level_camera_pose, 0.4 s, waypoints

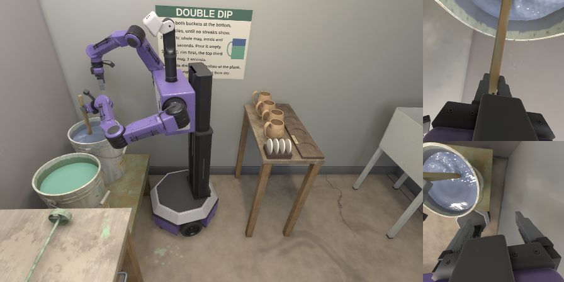R -681 658 1449, 0 100 0, -32 0 95, 94. L -733 726 1258, -81 41 42, -46 0 -89, 21. Base. Camera 1629, 3 60 80, 100 -5 0
R330664612500600500468500595094 L317682564419541542454500411021 B500500500

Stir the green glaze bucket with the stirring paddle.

L334681570421544543454504411000
